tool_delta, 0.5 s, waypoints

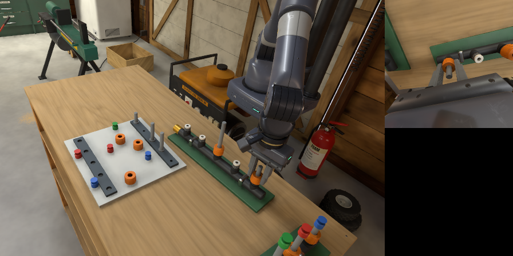R 222 502 479, 0 100 0, -72 0 70, 29. Base. Camera 577, 6 60 80, 100 -10 0

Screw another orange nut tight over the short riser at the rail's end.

R500500502500501627471 B500500500
